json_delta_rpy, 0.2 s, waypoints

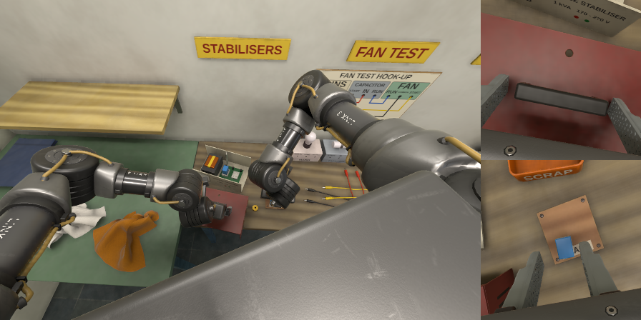R 340 -257 98, 29 -18 -94, -52 -85 0, 40. L 382 -26 106, 34 -23 -91, -56 -83 0, 110. Base. Head -22 56. Camera 116 -26 792, 51 -20 -83, -37 -93 0

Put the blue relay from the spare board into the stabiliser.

{"right": {"position": {"x": 3.0, "y": -3.4, "z": -22.6}, "rotation": {"roll": 0.0, "pitch": 0.0, "yaw": -0.2}}, "left": {"position": {"x": 0.1, "y": -0.2, "z": 0.0}}}
